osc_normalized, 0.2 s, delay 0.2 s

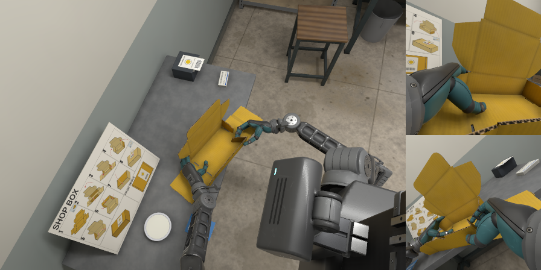R 376 -397 845, 45 84 -31, 88 -47 1, 31, tips 15 24 123, 21 72 125, 4 68 125, -12 69 122. L 532 -259 822, 6 -82 -57, -90 20 -38, 65, tips 24 -13 124, 20 -98 124, 4 -89 125, -13 -88 122. Base. Camera 273 132 1973, 22 -40 -89, -94 -34 -8

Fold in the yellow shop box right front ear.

[-0.038, -0.080, 0.002, 0.001, 0.000, 0.025, -0.05, 0.000, 0.012, 0.002, -0.001, 0.012, 0.001, 0.000, 0.021, 0.001, 0.000, 0.020, 0.000, 0.000, 0.000, 0.000, 0.000, 0.000, 0.000, -0.46, 0.000, 0.000, 0.000, 0.000, 0.000, 0.000, 0.000, 0.000, 0.000, 0.000, 0.000, 0.000, 0.000, 0.000, 0.000]
